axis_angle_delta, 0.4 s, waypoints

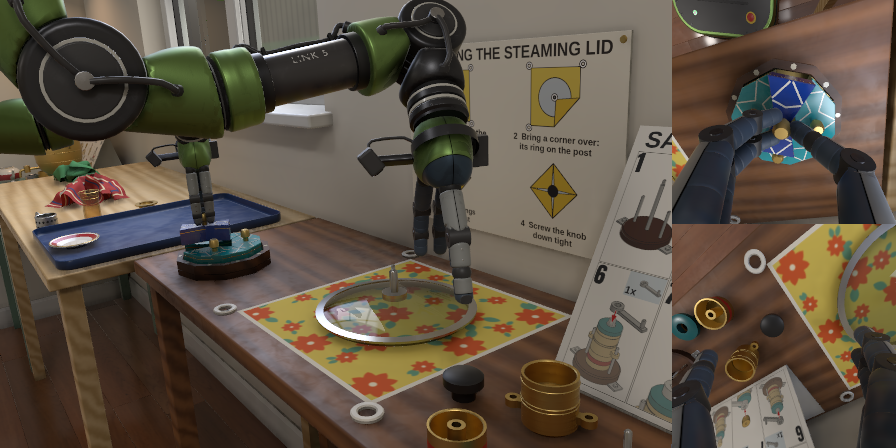R 598 -220 147, 0 0 -100, 18 98 0, 126, tips 0 -75 146, 12 74 147, -12 74 147. L 365 343 101, 1 -5 -100, 0 100 -5, 6, tips 0 13 144, 12 -10 147, -12 -10 146. Base. Camera 348 -803 368, 22 94 -26, 97 -24 -7

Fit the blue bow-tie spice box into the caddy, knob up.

right position: 0.0 0.0 0.0
left position: -0.1 0.0 -0.3; rotation: -0.61 0.78 -0.12 0.1; gripper: 0.0; thumb: 0.0 -1.2 -0.5; index: 0.0 1.2 -0.6; middle: 0.0 1.0 -0.3
base: 0.0 0.0 0.0
